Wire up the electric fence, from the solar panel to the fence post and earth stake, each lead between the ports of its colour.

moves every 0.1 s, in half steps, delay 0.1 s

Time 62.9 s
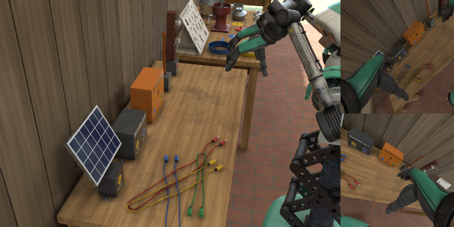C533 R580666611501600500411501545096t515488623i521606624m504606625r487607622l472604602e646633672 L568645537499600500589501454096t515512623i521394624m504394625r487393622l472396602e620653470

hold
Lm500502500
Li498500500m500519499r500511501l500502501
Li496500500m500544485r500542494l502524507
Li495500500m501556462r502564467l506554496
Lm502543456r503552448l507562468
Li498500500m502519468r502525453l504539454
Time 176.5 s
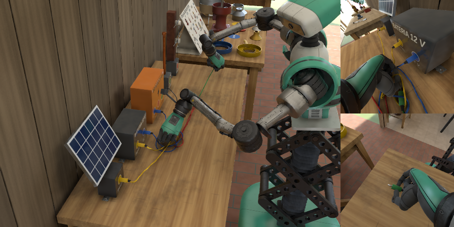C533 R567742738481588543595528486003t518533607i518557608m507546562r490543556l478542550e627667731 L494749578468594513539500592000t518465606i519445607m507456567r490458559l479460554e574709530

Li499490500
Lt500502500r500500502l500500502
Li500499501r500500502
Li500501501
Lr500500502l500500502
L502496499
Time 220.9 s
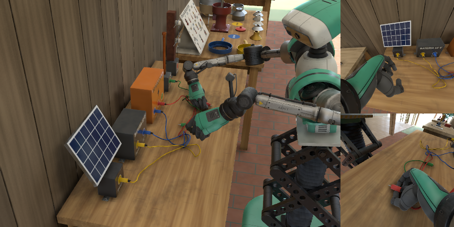C533 R551755655544590500499500400003t519531606i519553607m506544573r490540564l479539558e607698685 L530688508491591541598500520015t517474607i517432607m506457574r490460566l479461560e636649460

R500502500t500511495m500500497r500500497l501501497
Ri502487494m500500497
Rt500511494m500500497r500500497
R502500499t500509496i502490495m500500497r500500497l500500498
R500496500t500509497m500500497l500500498
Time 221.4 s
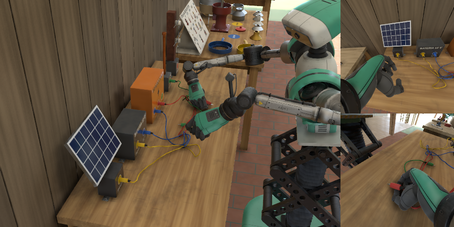C533 R551755655544590500499500400000t519536604i520547605m506544569r490540560l479540555e607698685 L530688508491591541598500520015t517474607i517432607m506457574r490460566l479461560e636649460

R500486500t499506498i501494497m500500497r500501497l500500498
R500472500t500505499i501495498m500500497l500501498
R500464500i501495497m500500497
R500460500t500505498m500500497r499501499
R500464500m500501498r499501499l500501499
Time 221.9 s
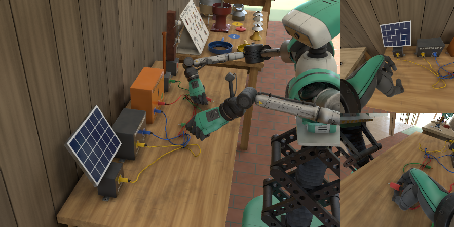C533 R551749655544590500499500400000t518536606i520547607m507545564r491541557l479541552e608696687 L530688508491591541598500520015t517474607i517432607m506457574r490460566l479461560e636649460

R500470500t500506497i500498497
R500484500t500507497i501497497r500501499l500501499
Rt500509496i501495496r500501499
R502500499t501509495i502493495
Rt501510494i501492494r500501500
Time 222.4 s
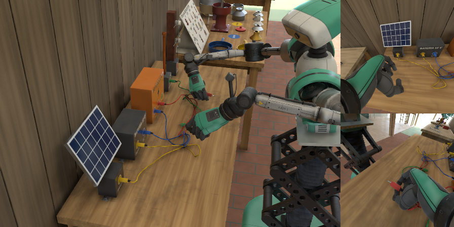C533 R551744655544590500499500400000t518538605i520548607m507545562r490542556l478542551e608694688 L530688508491591541598500520015t517474607i517432607m506457574r490460566l479461560e636649460

Rt501511494
Rt501509495i502493495m500500499r500501499l500500499
R494498500t501505497i501497497m500499501r499500500l500500501
R485494501t500497500i499508500m500499505r500499502l500500503
R477490502t499490502i498519502m500496509r500496507l501497507
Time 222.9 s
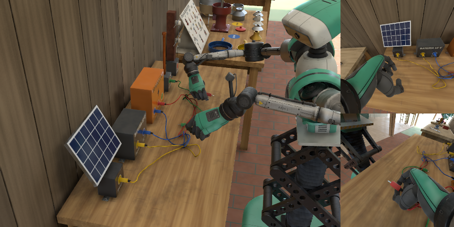C533 R550744655544590500499500400000t518538605i521548606m507545563r490543556l478542551e608694688 L530688508491591541598500520015t517474607i517432607m506457574r490460566l479461560e636649460

R473490501t499488500i497520502m500498508r500498509l501498505
R473490501t499489501i497514501m500500507r500499507
R475490501r500500504l500500502
R477490502t500498501i499501500r500500502
R483492500l500500502
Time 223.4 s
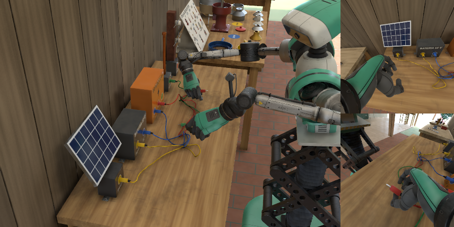C533 R543741655544590499499500400016t517525606i517569608m507543574r490540565l478540557e601692682 L530688508491591541598500520015t517474607i517432607m506457574r490460566l479461560e636649460

R489496500t500501500i500499500
hold
hold
Rl501499501
hold
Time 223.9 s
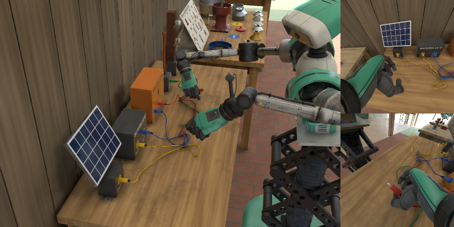C533 R542740655544590499499500400015t517526607i517568608m507544574r490540566l478540559e599690679 L530688508491591541598500520015t517474607i517432607m506457574r490460566l479461560e636649460

hold
R499496498500484500500
R501492496500468500500
R501488491500456500500
R500486489502448499500e465472445
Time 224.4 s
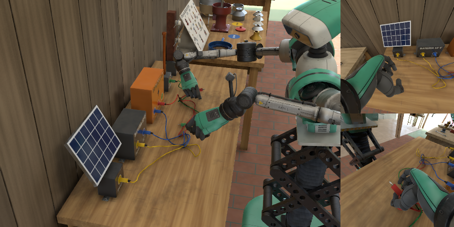C533 R542740655543590506514500401015t517526607i517568608m507544574r490540566l479539560e596689676 L530688508491591541598500520015t517474607i517432607m506457574r490460566l479461560e637649460

R500484489503446501500e463454450
R500484489503446501500e468444452
R500484494503446501500e472444453
R500484494503440501500e478448451
R502484493502434499500e484452457
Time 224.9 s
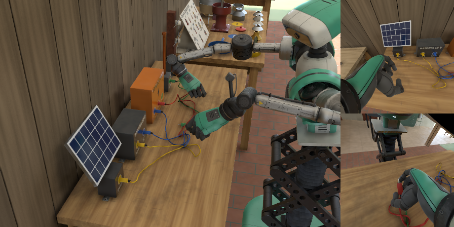C533 R541736653534590527561500421015t517526607i517568608m507544574r490540566l479539560e587677662 L530688508491591541598500520015t517474607i517432607m506457574r490460566l479461560e636649460

R503484490502430499500e489458470
R505486490502428499500e498460488
R505484490502428499500
R505488492501428497500
R504488492502428499500
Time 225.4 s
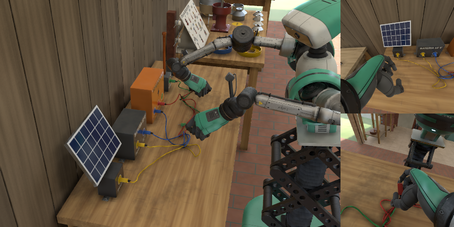C533 R541732651511590542597500475015t517526607i517568608m507544574r490540566l479539560e585665656 L530688508491591541598500520015t517474607i517432607m506457574r490460566l479461560e636649460

R504488492502430499500m499500501
R504488494502430499500
R504490494502430499500
R504492494502430499500
R504492494501430497500e521454516
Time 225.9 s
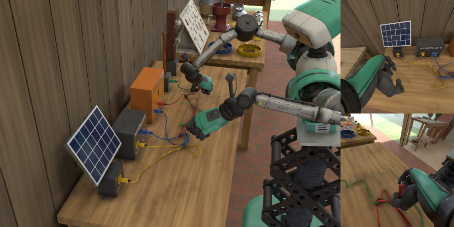C533 R541729649482590540591500541015t517526607i517568608m506544575r490540566l479539560e588654659 L530688508491591541598500520015t517474607i517432607m506457574r490460566l479461560e636649460

R504494494501430497500
R502494495502428499500
R503496497500428500500m501500500
R503496497500430500500
R504498499501430497500e535476543
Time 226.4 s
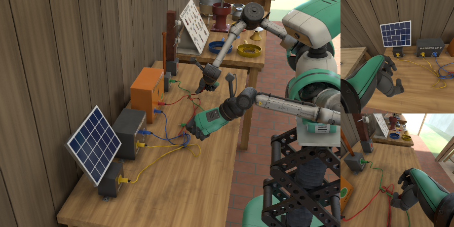C533 R541728647461590520546500589015t517526607i517568608m506544575r490540566l479539560e594643666 L530688508491591542598500520015t517474607i517432607m506457574r490460566l479461560e636649460

R501500497501430497500e536498559
R499502498502430499500e543516578
R499504498500430500500e548538587
R499504498500428500500e557548588
R497504499500428500500e566548583
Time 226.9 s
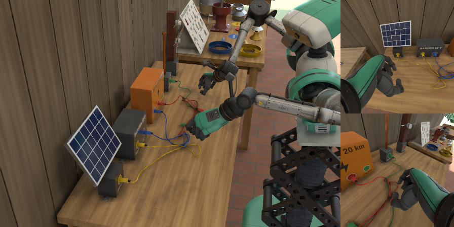C533 R541728645458590492481500598015t517526607i517568608m507544575r490540566l479539560e605644683 L530688508491591542598500520015t517474607i517432607m506457574r490460566l479461560e636649460

R497506499500428500500e574544575
R497506499500428500500e577548566
R497506497500428500500e576550558
R495508498500430500500e569546543
R495508498500430500500e558540532
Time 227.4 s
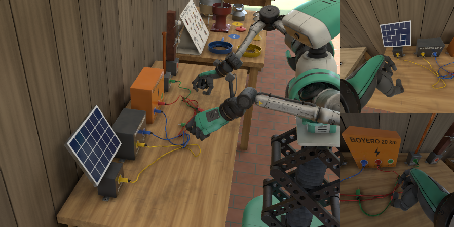C533 R541729642472590467424500565015t517526607i517568608m507544575r490540566l479539560e624656702 L530688508491591542598500520015t517474607i517432607m506457574r490460566l479461560e636649460

R495508498498428501500e544524520
R495508498498432501500e525512510
R492506496498438501500e508502504
R492506496500444500500
R490506497501448502500
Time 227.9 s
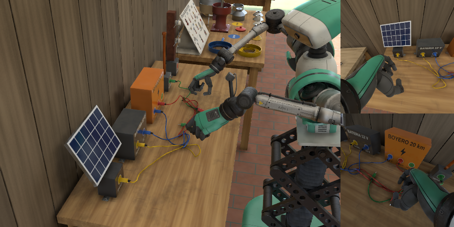C533 R541732641497590456400501509015t517526607i517568608m507544575r490540566l479539560e633662706 L530688508491591541598500520015t517474607i517432607m506457574r490460566l479461560e637649460

R490506497501452502500e484524497
R494504496500458500500
R499504498500470500500
R501502497500484500500
R501500497
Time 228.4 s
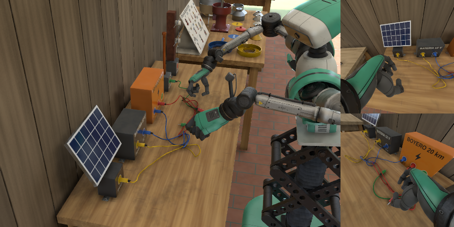C533 R540733640512590458404500473015t517526607i517568608m507544575r490540566l479539560e629666705 L529688508491591541598500520015t517474607i517432607m506457574r490460566l479461560e636649460

hold
hold
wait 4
B500498500
B502488500
B506472500
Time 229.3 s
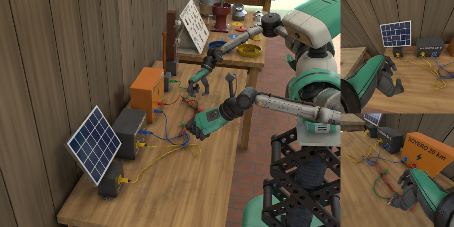C533 R540733640513590458404501472015t517526607i517568608m507544575r490540566l479539560e628666705 L530688508491591541598500520015t517474607i517432607m506457574r490460566l479461560e637649460

R500502506498500501500 B508459500
B509455500
B508460500
B505473500
hold
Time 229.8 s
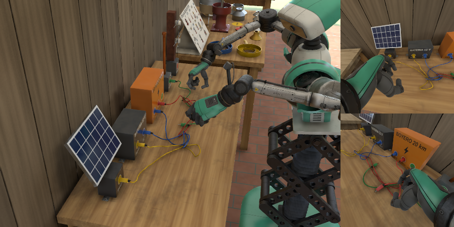C533 R541733661513589457404500472015t517526607i517568608m507544575r490540566l479539560e629666725 L530688530491591541598500520015t517474607i517432607m506457574r490460566l479461560e637649480

hold
R500496489
hold
hold
hold
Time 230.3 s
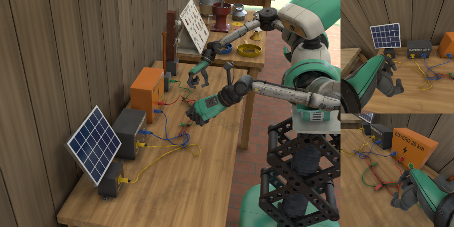C533 R541733661513590458404500472015t517526607i517568608m507544575r490540566l479539560e629666727 L531689529491590542598500520015t517474607i517432607m506457574r490460566l479461560e638649482

hold
hold
hold
hold
R500498500502514495500
